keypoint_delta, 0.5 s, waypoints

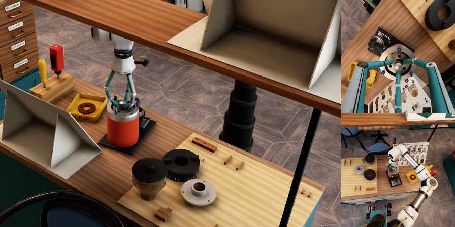R -115 977 1414, 0 100 0, -34 0 -94, 34, tips 0 -24 199, 20 12 199, -20 12 199. Base. Camera 1991, 4 58 81, 100 -6 0

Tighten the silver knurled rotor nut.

R500500501497499488501499510t500506500i495497500m506497500 B500500500
